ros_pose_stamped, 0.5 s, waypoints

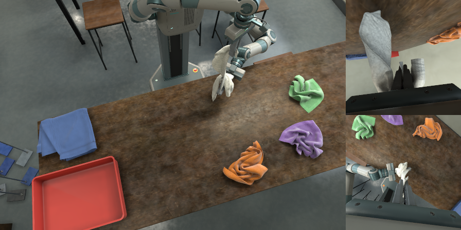R 584 97 446, 0 0 -100, 44 -90 0, 5. L 621 67 170, 65 -73 -21, 74 67 0, 3. Base. Camera 1141 -300 1238, -40 7 -91, 27 96 -4
right_pose: {position: {x: 0.5838, y: 0.0972, z: 0.4462}, orientation: {x: -0.974, y: -0.224, z: -0.001, w: 0.001}}
right_gripper: {position: 0.0045}
left_pose: {position: {x: 0.6206, y: 0.0670, z: 0.1701}, orientation: {x: 0.316, y: 0.711, z: -0.257, w: 0.574}}
left_gripper: {position: 0.0028}
base: {forward: 0.0000, left: 0.0000, turn_left: 0.000}

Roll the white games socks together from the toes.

right_pose: {position: {x: 0.5863, y: 0.0939, z: 0.4538}, orientation: {x: -1.000, y: -0.026, z: 0.000, w: 0.000}}
right_gripper: {position: 0.0043}
left_pose: {position: {x: 0.6205, y: 0.0670, z: 0.1705}, orientation: {x: 0.315, y: 0.710, z: -0.255, w: 0.576}}
left_gripper: {position: 0.0000}
base: {forward: 0.0001, left: 0.0003, turn_left: 0.000}
